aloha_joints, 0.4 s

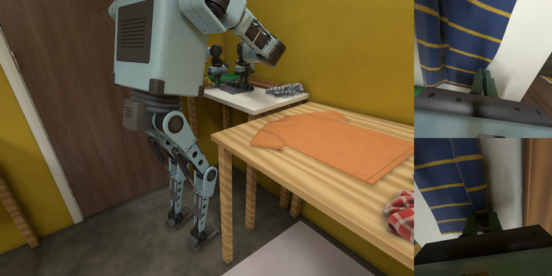R joints 70 16 -70 82 54 -92 -16, 482 -59 817, 0 0 -100, 97 -25 0, 22. L joints 56 21 -58 98 44 -102 -47, 427 101 813, 0 0 -100, -96 27 0, 5. Torso joints 476. Base. Camera -597 -796 1127, 63 63 -44, 68 -73 -6
[0.980, 0.370, -1.006, 1.717, 0.776, -1.780, -0.828, 0.05, 1.230, 0.271, -1.225, 1.435, 0.946, -1.609, -0.273, 0.20, 0.476, 0.000, 0.000, 0.000]

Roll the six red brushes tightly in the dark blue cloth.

[0.979, 0.375, -1.005, 1.709, 0.778, -1.768, -0.835, 0.02, 1.229, 0.269, -1.226, 1.432, 0.946, -1.608, -0.273, 0.20, 0.476, 0.001, 0.000, -0.001]
